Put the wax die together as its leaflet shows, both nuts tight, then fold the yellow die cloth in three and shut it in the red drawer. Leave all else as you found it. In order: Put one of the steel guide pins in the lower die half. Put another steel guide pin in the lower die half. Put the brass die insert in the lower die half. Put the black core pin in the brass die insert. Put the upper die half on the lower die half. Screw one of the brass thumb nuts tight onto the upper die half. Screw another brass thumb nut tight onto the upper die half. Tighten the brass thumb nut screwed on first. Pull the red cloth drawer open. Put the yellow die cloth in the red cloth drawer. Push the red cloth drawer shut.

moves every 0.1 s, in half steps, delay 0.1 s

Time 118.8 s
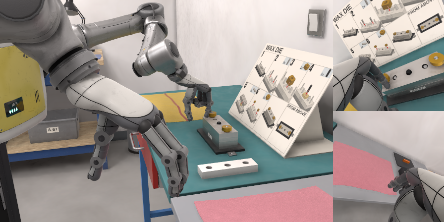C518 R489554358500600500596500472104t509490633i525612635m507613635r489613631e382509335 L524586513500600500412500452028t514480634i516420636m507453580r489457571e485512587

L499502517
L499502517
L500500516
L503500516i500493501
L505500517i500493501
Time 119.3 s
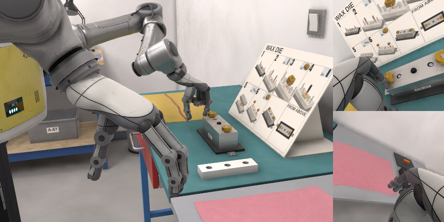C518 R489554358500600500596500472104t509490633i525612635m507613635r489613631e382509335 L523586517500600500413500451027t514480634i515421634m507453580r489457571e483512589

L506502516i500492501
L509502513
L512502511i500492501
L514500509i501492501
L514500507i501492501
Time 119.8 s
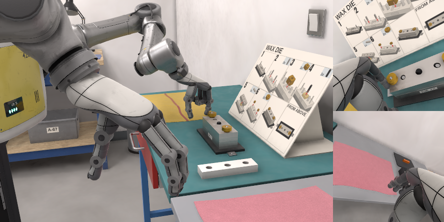C518 R489554358500600500596500472104t509490633i525612635m507613635r489613631e383509335 L525586519500600500413500451028t514480634i515418636m507453580r489457571e482512591

L512500505
L513498502i502496500
L513498499i502499500
L511498498i502501500
L510498496i502503500
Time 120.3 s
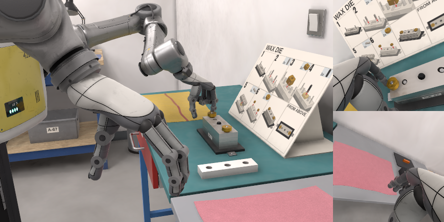C518 R489554358500600500596500472104t509490633i525612635m507613635r489613631e383509335 L528586520500600500413500451031t514480634i515412636m507453580r489457571e482512591

L510498494i502505500e506498489
L509498492i502506500e507496486
L506498489i502507500
L505498488i501509499
L502496487i501510499
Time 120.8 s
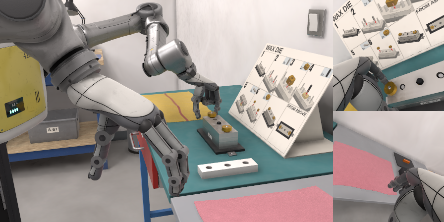C518 R489554358500600500596500472104t509490633i525612635m507613635r489613631e382509335 L531586518500600500413500451031t514480634i516412636m507453580r489457571e483512589

L502496487i501511499
L499496487i502512499
L497498484i502514499
L494498484i501515499
L492498485i501516498
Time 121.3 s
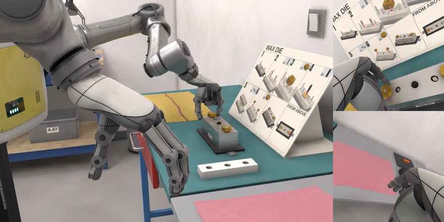C518 R489554358500600500596500472104t509490633i525612635m507613635r489613631e382509335 L532586515500600500413500451031t514480634i517413636m507453580r489457571e485512586

L491498489i500516498
L488498492i500516498
L486498493
L486498496i499508498
L490498498i498503499
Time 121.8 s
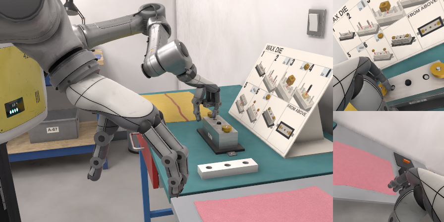C518 R489554358500600500596500472104t509490633i525612635m507613635r489613631e382509335 L530586512500600500413500451022t514480634i518430634m507453580r489457571e486512584

Li498498500
Li499491502
Li499489502
Li499488502
Li499488501
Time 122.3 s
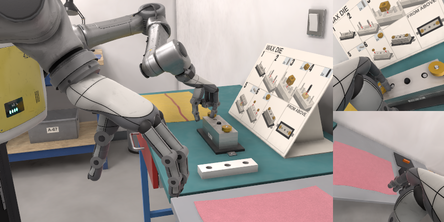C518 R489554358500600500596500472104t509490633i525612635m507613635r489613631e382509335 L529586511500600500413500451024t514480634i517425635m507453580r489457571e486512584

Li499488501
Li499489501
Li499489500
Li498491500
hold
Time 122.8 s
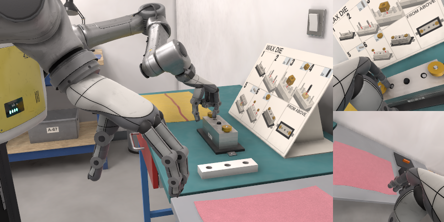C518 R489554358500600500596500472104t509490633i525612635m507613635r489613631e382509335 L530586511500600500413500452029t514480634i517417636m507453580r489457571e486512584

Li498495500
hold
Lt500499500
L500492503t500498500i499503500
L503482497t500496500
L509472508t500492499i500508499m500500497r500500498
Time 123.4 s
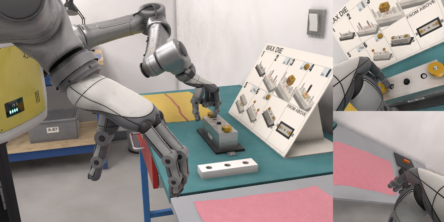C518 R489554358500600500596500472104t509490633i525612635m507613635r489613631e382509335 L530585511500600500413500452027t514479634i517417636m507453580r489457571e486512584

L514470525t501488498i501512498m500500496r500500497
L520484541t500502500i500501500m500500501r500500501
L522506550e484500530
L516524539
L506528519
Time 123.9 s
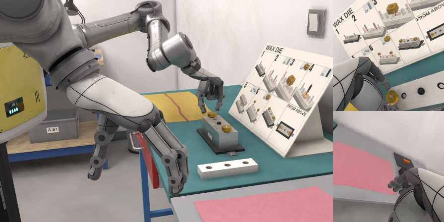C518 R489554358500600500596500472104t509490633i525612635m507613635r489613631e382509335 L535583520500600500413500451023t514477634i516421635m507453580r489457571e483510589

L498520504
hold
L497500500
hold
Lt500499500i500501500
Lt501496500i500504500
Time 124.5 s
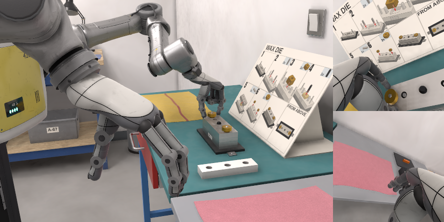C518 R489554358500600500596500472104t509490633i525612635m507613635r489613631e382509335 L535586520500600500413500451024t514477634i516421635m507453580r489457571e483512589

L498500501t501495500i500505500
Li500505500
Lt501496500i500505500
Li500505500
Lt501496500i500501500
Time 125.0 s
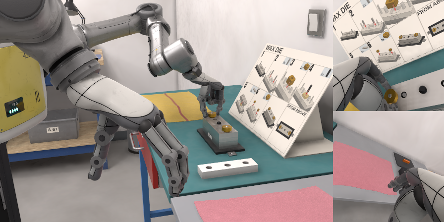C518 R489554358500600500596500472104t509490633i525612635m507613635r489613631e382509335 L535586520500600500413500451015t515471634i516427636m507453580r489457571e483512589

L498498501t501496500
Lt500491498i501512497m500500499r500500499
Lt502477493i504527491m500500497r500500497
Lt504464484i507539482m500500496
Lt504462483i507539481m500500496r500500497
Lt504462483m500500497r500500497
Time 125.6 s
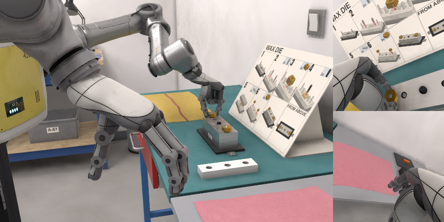C518 R489554358500600500596500472104t509490633i525612635m507613635r489613631e382509335 L535586520500600500413500451011t515468634i517430635m507453576r489456568e483512589

Lt503470488i505531487m500500497r500500497
Lt501479493i503524492m500500497r500500497
Lt501483495i502520494m500500497r500499497
Lt502480493i502523492m500500497r500499497
L498498501500520500500t502482495i503520494m500500497r500499497
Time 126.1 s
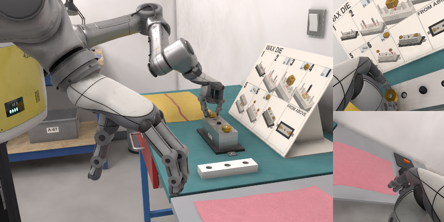C518 R489554358500600500596500472104t509490633i525612635m507613635r489613631e382509335 L535586520500600500413500451012t515469634i517430636m507453571r489456563e483512589

L498498501500548500500t502482495m500500497
L497498503500564500500t501482495m500499498r500499498
L497498503499568498500t502481494m500499498e464500550
L498498501497570500500t502477492i503524491m500499499r500498499
L497498500497570500500t503473490i504528489
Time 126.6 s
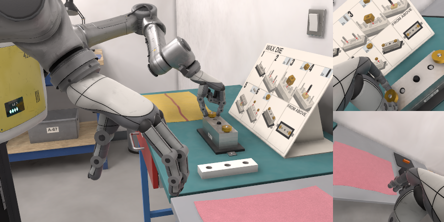C518 R489554358500600500596500472104t509490633i525612635m507613635r489613631e382509335 L535586520500600501400500502012t515469634i516430636m507452568r489454560e475512601

L497498500497570500500t503469488i505532487e470492532
L498498501499570498500t504465486i507535484
L498498501499570498500t504462483i507538481
L497498500498570501500t504462483
L497498503498568501500t504464484i507536483
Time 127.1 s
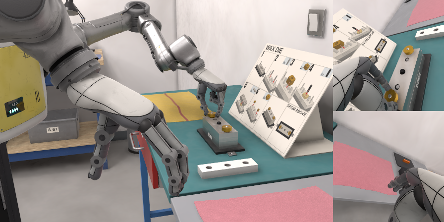C518 R489554358500600500596500472104t509490633i525612635m507613635r489613631e382509335 L535586520500600501421500561011t515469634i516430635m507452568r489453560e469509607

L498498501498568501500t504463483i507538481
L500498503500570500500t503470488i506531487m500499499
L498498501502570499500t503468487i506533485
L496498498500570500500t504465485i507537483
L493498498501572502500t504463484i508539481m500500501
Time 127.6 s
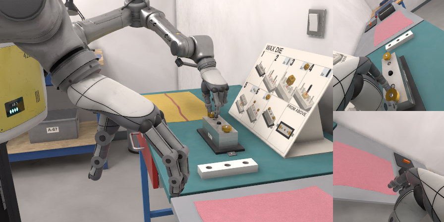C518 R489554358500600500596500472104t509490633i525612635m507613635r489613631e382509335 L536586520501600500470500595011t516468633i516430635m507451567r489453560e471506603

L490496498500572503500t504463484
L494496500498570501500t504463484e541534461
L496498498500552500500t504463484
L496498498501526502500t504463483
Lt504462483
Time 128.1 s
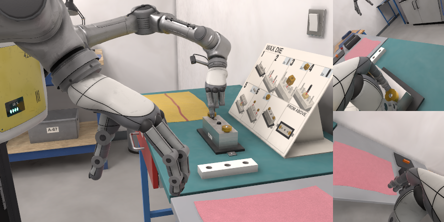C518 R489554358500600500596500472104t509490633i525612635m507613635r489613631e382509335 L536586520501600499518501598011t516468634i516431635m507451568r489453560e478513598

Lt504462483
L496496501500500500500t504462483
Lt504462483
Lt504462483
Lt504462483
Lt504462483
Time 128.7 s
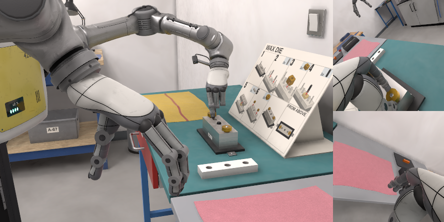C518 R489554358500600500596500472104t509490633i525612635m507613635r489613631e382509335 L536586520500600498518502598011t516468634i516431635m507451568r489453560e478513597

L497498500500500500500t504462483
Lt504462483
Lt503462483
Lt503462483
Lt501476492i504524491
Lt500496499i501504499
Lt500501500i500499500
hold
Li500499500
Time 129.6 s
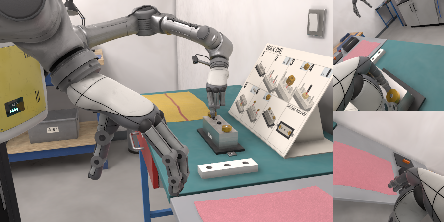C518 R489554358500600500596500472104t509490633i525612635m507613635r489613631e382509335 L536586519500600498518502598015t515471634i516430636m507451568r489453560e478514597

Lt500500499
Lt500503500i500497500
Lt499507500i500492500m500500503r500502504
Lt499507500i500492500m500502507r500501505
Lt499504500i500495500m500502508r500501506
Lm499501508r500501506
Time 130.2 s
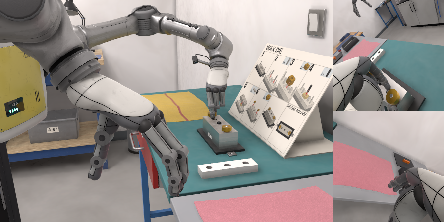C518 R489554358500600500596500472104t509490633i525612635m507613635r489613631e382509335 L536586519500600498518502598025t514478634i516421636m507453574r489454565e478514597

Lr500501505
Lm500500503r500502504
Lr500501502
L497492503500498500500m500500501
L494480502503492500500
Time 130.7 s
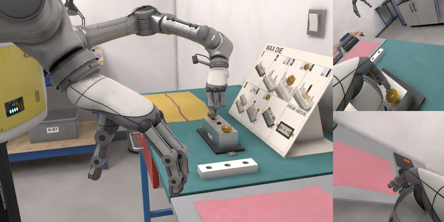C518 R489554358500600500596500472104t509490633i525612635m507613635r489613631e382509335 L536586520500600498518502598025t514478634i516421636m507453580r489457571e478513597

L492470499503482500500
L493464492501476502500
L500468482500470500500
L506482465500464500500
L509494452500462500500e508476479
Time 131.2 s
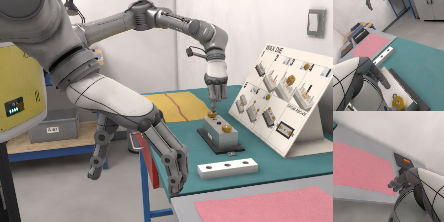C518 R489554358500600500596500472104t509490633i525612635m507613635r489613631e382509335 L536579516500600500494500600025t514478634i516421636m507453580r489457571e476507599

L509498447499462498500e512470471
L508498445499460498500
L509498447500460497500
L509498447500460497500
L509498447499460498500
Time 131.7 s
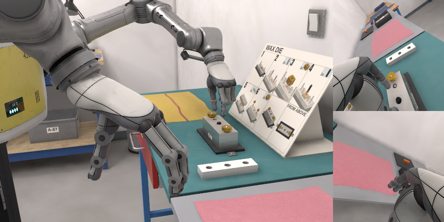C518 R489554358500600500596500472104t509490633i525612635m507613635r489613631e382509335 L539579503500600500463499593025t514478634i516421636m507453580r489457571e478501592

L508498445499462498500
L508498445499462498500
L509500450499460498500
L508510461499460498500
L504520475500462497500
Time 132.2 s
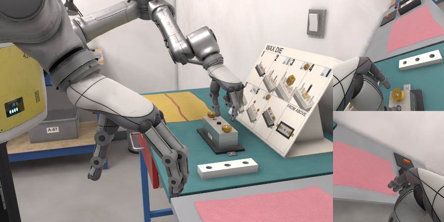C518 R489554358500600500596500472104t509490633i525612635m507613635r489613631e382509335 L542579488499600500430499571025t514478634i516421636m507453580r489457571e484498580

L501528489500464497500
L499530498499468498500
L498524501499476498500
L500514503499484498500
hold
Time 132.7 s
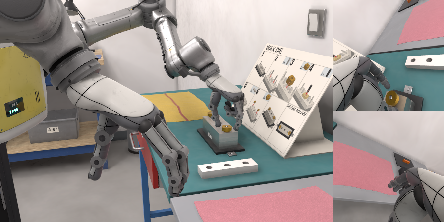C518 R489554358500600500596500472104t509490633i525612635m507613635r489613631e382509335 L542586486500600500414500551025t514478634i516421636m507453580r489457571e487505578

L498500501
hold
hold
L497500503t500498500i500503500
Lt501496500i500506500
hold
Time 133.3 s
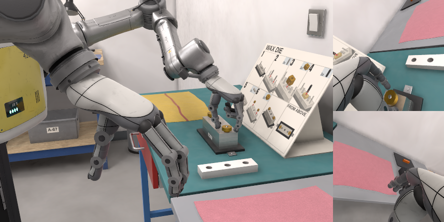C518 R489554358500600500596500472104t509490633i525612635m507613635r489613631e382509335 L542586486500600499414501551022t514477634i516423636m507453580r489457571e487505578

Lt501496501i500506500
Li500506500
Lt501496500i500506500
Lt501494500i500501500
L497498503501506502500
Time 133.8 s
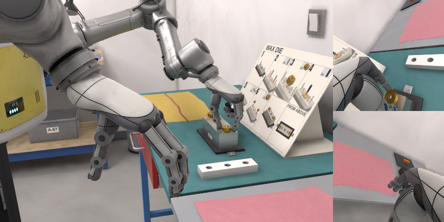C518 R489554358500600500596500472104t509490633i525612635m507613635r489613631e382509335 L542586486500600499414501551014t515471634i516429636m507453580r489457571e487505578

L497498503501530502500t500494499i501510498e497486497
L497500503500556500500t502480493i504526491m500500498r500500498
L498500504500566500500t504467486i507539483m500500496r500500497
L498498504500564500500t504462483i508542479r500500497
L500498503499560498500t504463483m500500497r500500497
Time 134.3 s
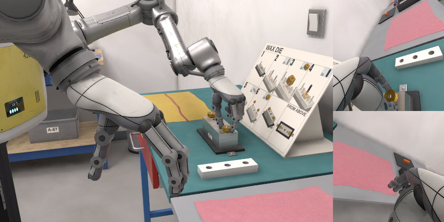C518 R489554358500600500596500472104t509490633i525612635m507613635r489613631e382509335 L542586486500600501444499583011t516468634i516430636m507453577r489456568e486499577

L500498503499560498500t504463484m500500497r500500497e511532498
L498498501500558500500t504464484m500500497r500500497
L500500503500496500500t504463483m500500497r500499497
Lt504463483m500500497r500499497
Lt504463483i507540480m500500497r500499497
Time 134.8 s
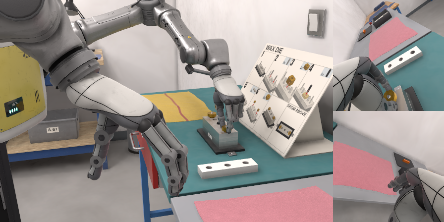C518 R489554358501600500596500472104t509490633i525612635m507613635r489613631e382509335 L541586486501600500461500592010t516468634i518431636m507453572r489456563e486499576

Lt504464484m500500497
Lt504463483m500499497r500499498
L500500503500500500500t504463483
Lt504463483r500498499
Lt504463483
Lt504463483
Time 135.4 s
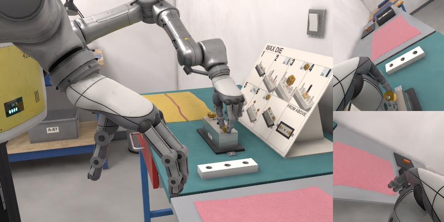C518 R489554358500600500596500472104t509490633i525612635m507613635r489613631e383509335 L541586486500600500461500592010t516468634i517432635m507452568r489453560e486500576

L498498501500500500500t504463483
Lt504463483
Lt504463483
Lt504463483
Lt504463483
L498498501t504463483
Lt504463483
Lt504463483
Lt504463483
Lt502475491i504527489
Lt500494498i501507498
Lt500501500i500499500
hold
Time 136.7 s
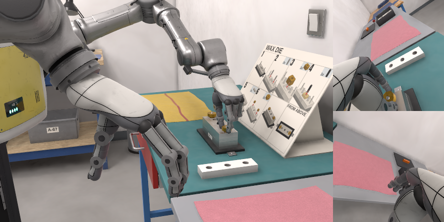C518 R489554358500600500596500472104t509490633i525612635m507613635r489613631e382509335 L541586486500600500461500592013t515470634i516431635m507452568r489453560e486499576

Li500499500
Lt500499500
Lt500502500i501497500
Lt499506500i500493500m500501504r500502504
Lt499508500i500491500m500501506r500503507
Lt499505500i499495500m500500506r500503507
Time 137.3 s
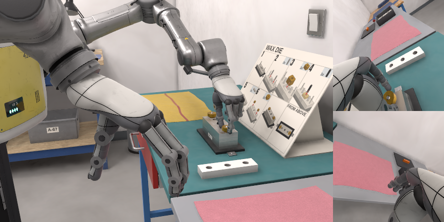C518 R489554358500600500596500472104t509490633i525612635m507613635r489613631e382509335 L541586486500600500461500592020t514475634i517425636m507452570r489454563e486499576

Lt500501500m500500507r500501506
Lm500500506r500500504
L498494504m500500502r500500503
L502482506500498500500m500500502
L504466507
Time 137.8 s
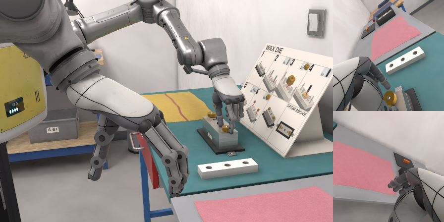C518 R489554358500600500596500472104t509490633i525612635m507613635r489613631e382509335 L542585486500600500460500592024t514477634i516421636m507453578r489456571e486499576

L502454506
L500448503
L497456503
L497468503e496486495
L498484501e499490493
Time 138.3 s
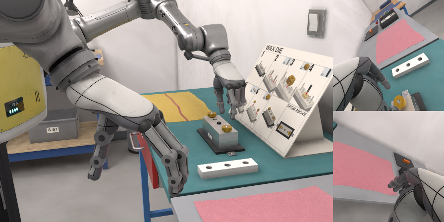C518 R489554358500600500596500472104t509490633i525612635m507613635r489613631e382509335 L542574487500600500460500592024t514477634i516421636m507453580r489456571e484495578

Le503500495
hold
hold
hold
hold
B497501502
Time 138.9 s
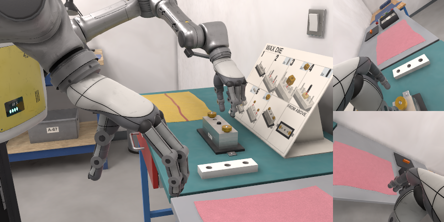C518 R489554358500600500596500472104t509490633i525612635m507613635r489613631e382509335 L542574487500600500460500592024t514477634i516421636m507453580r489456571e484494578

B489502508
B478504516
B467506523
B458508529
B450509535
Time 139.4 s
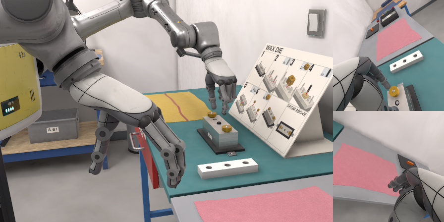C518 R486554369500600501597500477104t509490633i525612635m506613635r489613631e380508341 L533574500500600500455500590024t514477634i516421636m507453580r489456571e465494591

B443510540
B437511544
B434511546
B432511548
B431511548
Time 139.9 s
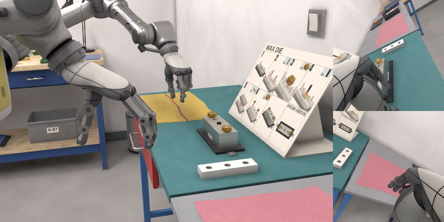C518 R473554400500600500600500492104t509490633i525612635m507613635r489613631e372508357 L499574537500600500442500582024t514477634i516421636m507453580r489456571e417494617

B432512547
B436511545
B441510542
B447509537
B455508532
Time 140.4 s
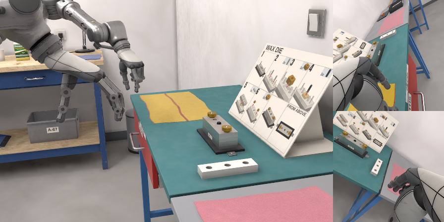C518 R454553431500600500600500509104t509490633i525612635m507613635r489613631e363509372 L457573570500600500430500571024t514477634i516421636m507453580r489456571e366495635

B464507525
B474505518
B485503511
hold
hold
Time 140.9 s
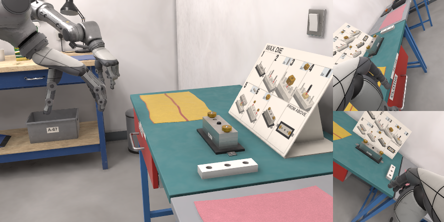C518 R445553443500600500599499516104t509490633i525612635m507613635r489613631e359509377 L438573582500600500425500566024t514477634i516421636m507453580r489456571e347495639

hold
hold
hold
hold
hold
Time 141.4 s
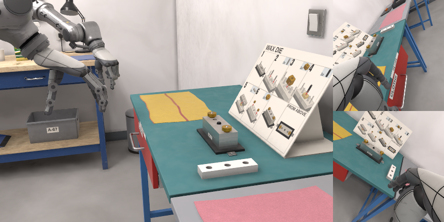C518 R445554443500600500599500516104t509490633i525612635m507613635r489613631e359509376 L438573582500600500425500566024t514477634i516421636m507453580r489456571e347494639

hold
hold
R495498507503500500500
R496500517508502501500
R498506531514504501500
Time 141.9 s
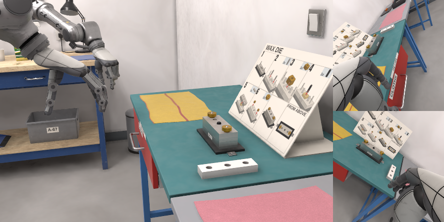C518 R445554444500600502599500515104t509490633i525612635m507613635r489613631e359509377 L438574582500600500425500566024t514477634i516421636m507453580r489456571e347494639

R500510548521506500500
R499512562530510503500
R495514573537512505500e525514513
R490516586542514508500e526512514
R487514597550516512500e529520515
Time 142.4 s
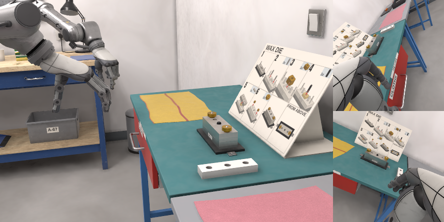C518 R445557460498596527600500507104t509490633i525612635m506613635r489613631e364512379 L439574582500600500425500566024t514477634i516421636m507453580r489456571e347494639

R485510607556518518500e533528516
R482508612564520524500e535526522
R476504617569522530500e535530522
R470498620573526537500e538534525
R466492615576526547500e537540524
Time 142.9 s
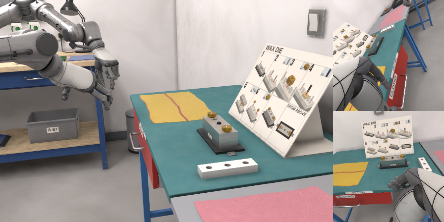C518 R441559490490567573598521494104t509490633i525612635m506613635r489613631e372519384 L439574582500600500425500566024t514477634i516421636m507453580r489456571e347494639

R462486611580528555500e535540525
R464482604582528563500e536544529
R463480597583528573500e536550529
R466480586583526582500e538556534
R467482574584524589500
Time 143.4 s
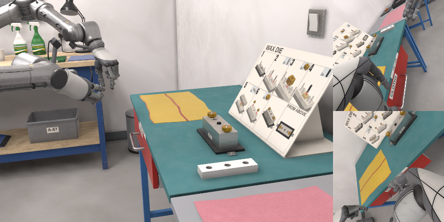C518 R432552519496495600569572506104t509490633i525612635m506613635r489613631e381529391 L438574582500600500425500566024t514477634i516421636m507453580r489456571e347495639

R471484563583524595500
R476492551581522601500e530558540
R480498544581518607500e527566540
R485506537582516609500e526570544
R491512532584516610500e525566550
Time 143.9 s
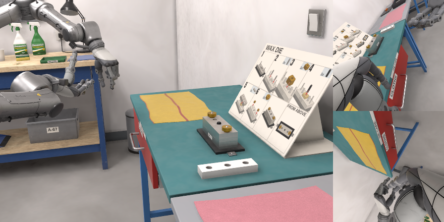C518 R429548532546446570499579562104t509490633i525612635m506613635r489613631e389542401 L438574582500600500425500566024t514477634i516421636m507453580r489456571e347494639

R496524525584516613500e522564552
R500534521582516611500e521558554
R503546519582518609500e519558558
R502554517580522606500e517556562
R499564514577526600500e513556563
